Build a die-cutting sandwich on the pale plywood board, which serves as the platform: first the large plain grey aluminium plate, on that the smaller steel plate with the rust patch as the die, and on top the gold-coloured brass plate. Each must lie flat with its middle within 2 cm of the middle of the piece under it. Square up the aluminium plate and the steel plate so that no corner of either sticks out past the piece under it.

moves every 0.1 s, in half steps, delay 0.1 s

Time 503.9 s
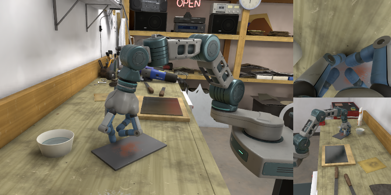C517 R479582401480598493589515458002t500500658i521500624m500521625r479500625e551511447

hold
hold
R518506478502494498500
R532504457502490496500
R543506444502486496500
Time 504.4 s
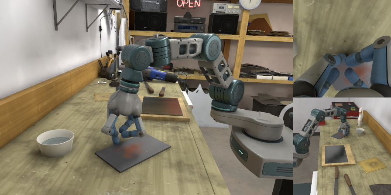C517 R482582399481598492591515460002t500500658i521500624m500521625r479500625e552511445

R545508444502486496500
R548508449502488496500
R549508447502488496500t500503498
R549508449502486496500e510506477
R552508453503486494500e510508477
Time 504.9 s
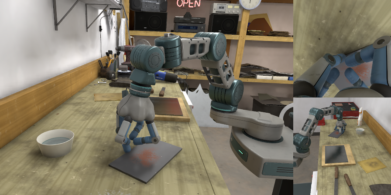C517 R492582386484598492594513470001t500500657i521500624m500521625r479500625e555510440

R552508457503488494500
R550508459502488496500t500503499
R547508465502488496500
R538508472502490496500
R524510482
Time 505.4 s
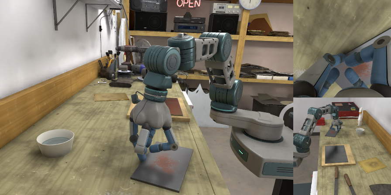C517 R503582377487599492597511479002t500499658i521500624m500521625r479500625e559510436

R513510491
Rt500503498
hold
hold
R527510485502494496500
R548508473504490496500
